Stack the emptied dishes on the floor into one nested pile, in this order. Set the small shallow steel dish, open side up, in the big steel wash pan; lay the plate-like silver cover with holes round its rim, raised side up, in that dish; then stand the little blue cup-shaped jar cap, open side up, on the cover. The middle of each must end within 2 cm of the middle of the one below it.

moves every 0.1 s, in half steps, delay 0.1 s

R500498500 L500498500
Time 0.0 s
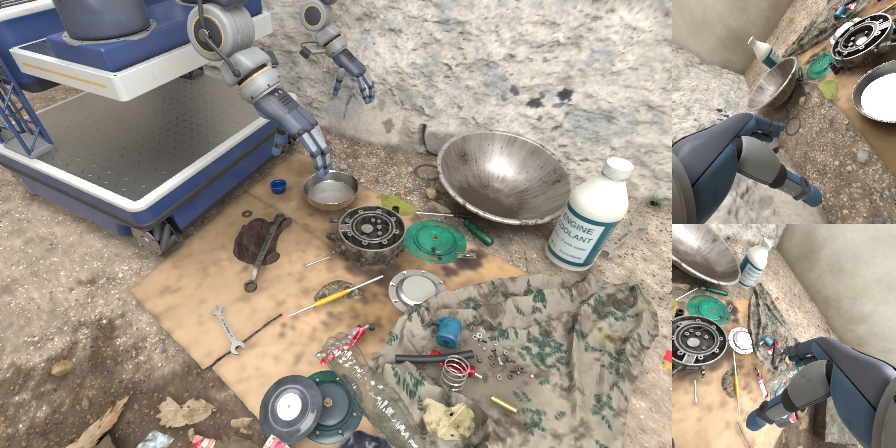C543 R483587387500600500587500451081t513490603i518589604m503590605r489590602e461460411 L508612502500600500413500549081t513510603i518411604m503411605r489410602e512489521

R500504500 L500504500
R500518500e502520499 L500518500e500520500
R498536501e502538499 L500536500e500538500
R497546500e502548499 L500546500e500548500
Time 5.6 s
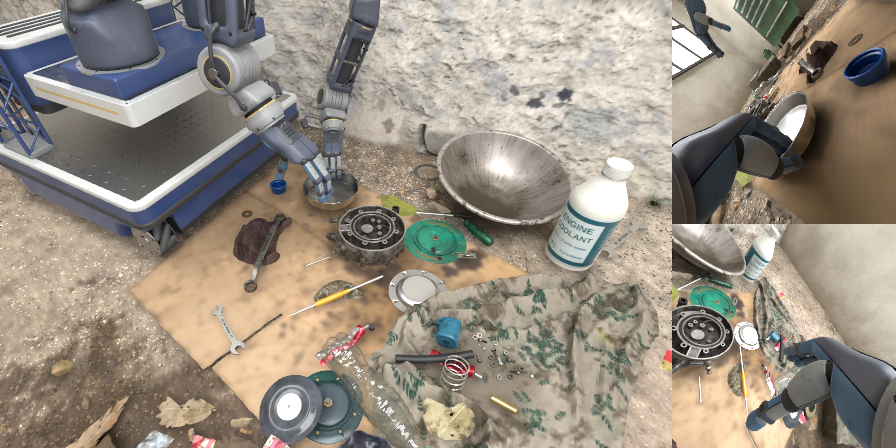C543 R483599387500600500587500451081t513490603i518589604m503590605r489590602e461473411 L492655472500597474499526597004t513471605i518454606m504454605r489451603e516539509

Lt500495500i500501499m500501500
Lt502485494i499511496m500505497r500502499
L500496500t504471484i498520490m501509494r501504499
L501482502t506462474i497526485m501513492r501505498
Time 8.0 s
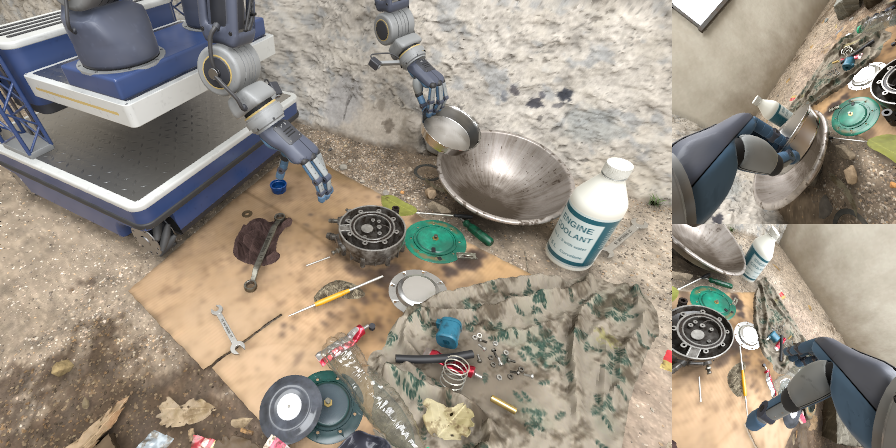C543 R483599387500600500587500451081t513490603i518589604m503590605r489590602e461473411 L555606465514597482438523575000t514465604i518455606m504457605r490452601e510490503

L595520466507480502500
L582532469508484501500t503466478m501513492
L569540468513490500500
L560550473514492502500
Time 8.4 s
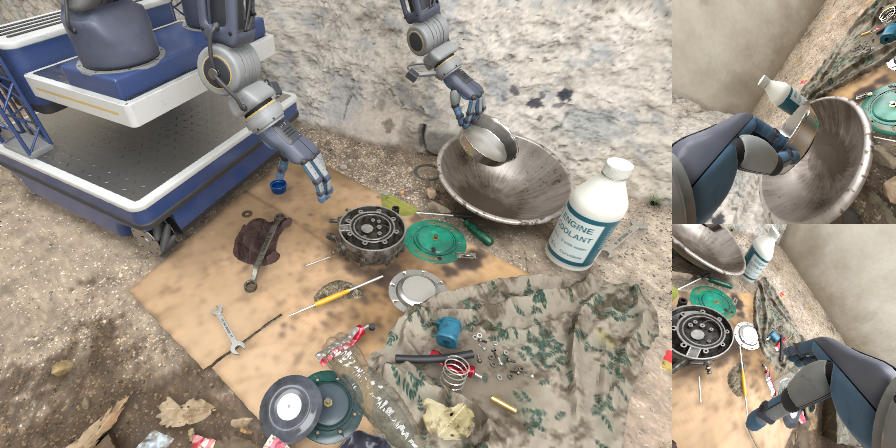C543 R483599387500600500587500451081t513490603i518589604m503590605r489590602e461473411 L575611458513598489428517567000t514465604i518455606m503457605r490452601e514500497

L554556475513494500500
L550562473513496500500
L546558475513496500500
L530534487509496498500
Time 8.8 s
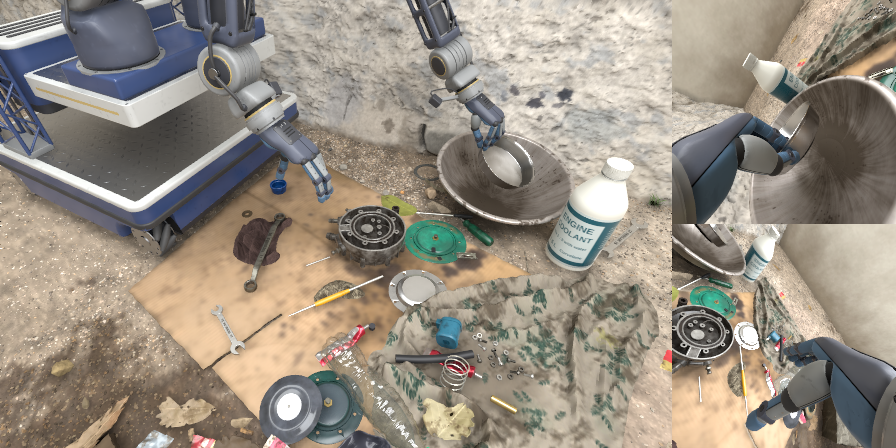C543 R483599387500600500587500451081t513490603i518589604m503590605r489590602e461473411 L587624452511599499425509565000t514465604i518456606m503457605r490452601e516517492

L513508498503498498500
hold
hold
L495520504
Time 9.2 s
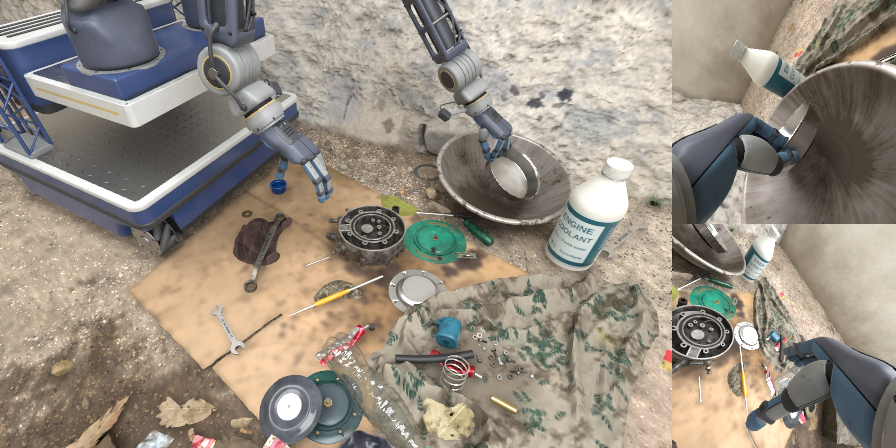C543 R483599387500600500587500451081t513490603i518589604m503590605r489590602e461473411 L591629451511599504423506564000t514465604i518456606m503457605r490452601e517525492

L491542504
L492546506
L499534506
L493532510498500497500
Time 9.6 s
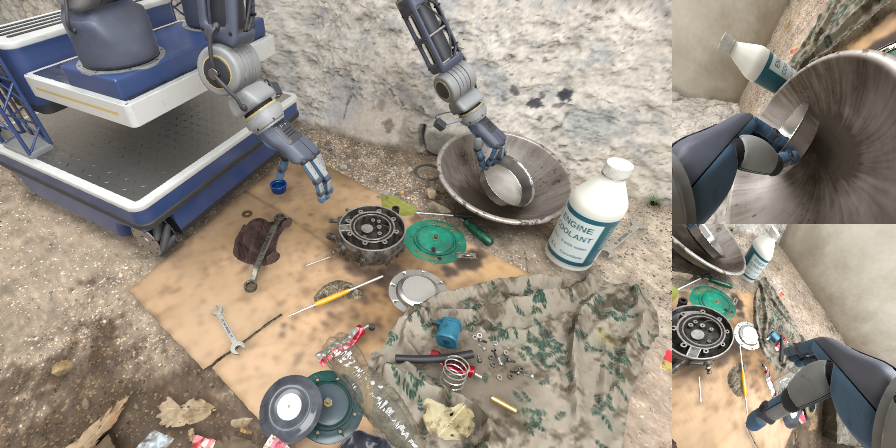C543 R483599387500600500587500451081t513490603i518589604m503590605r489590602e461473411 L590636451511599504423506564000t514465604i518456606m503457605r490452601e517530490

L488532514495500494500
L486530515495500494500
L488528514496500495500
L490526513498500494500
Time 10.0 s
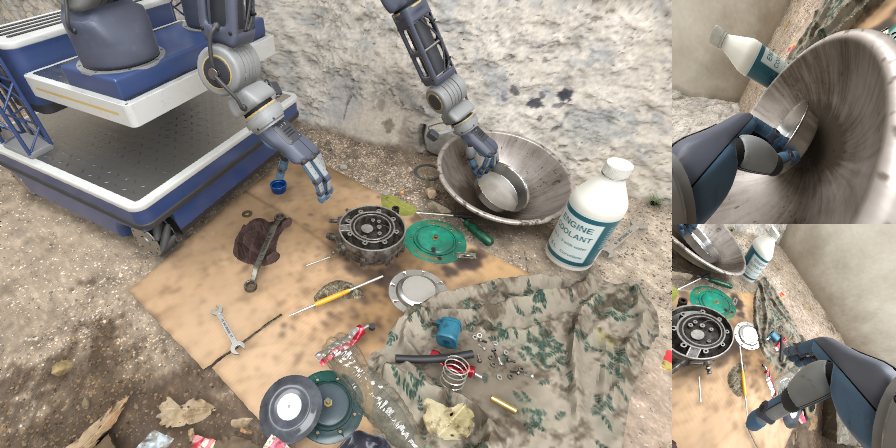C543 R483599387500600500587500451081t513490603i518589604m503590605r489590602e461473411 L588643454514599501424510564000t514465604i518456606m503457605r490453601e516535487

L491526512498500494500
L493520508498500497500
L495514506t502465478m501513492r500502500
hold
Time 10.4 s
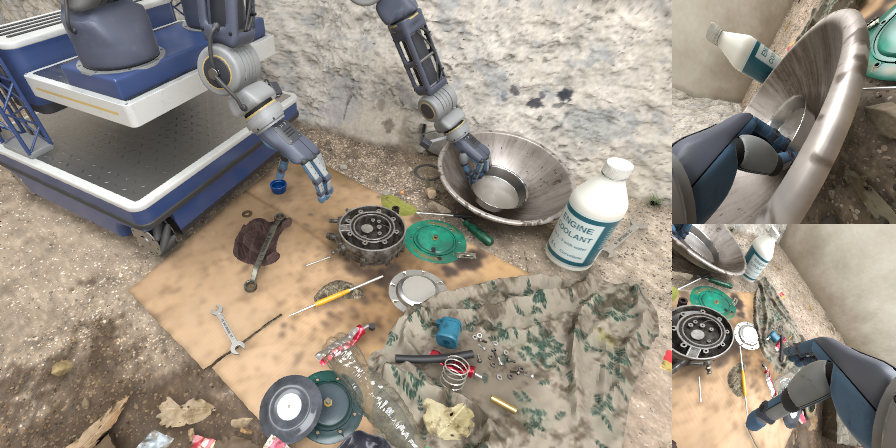C543 R483599387500600500587500451081t513490603i518589604m503590605r489590602e461473411 L586649456517599499424514564000t514466604i518456606m503457605r490453600e515540486

L498502501
L500498500
Lt503464476r500502499
R498498497 Lt501471484i498521489m500509494
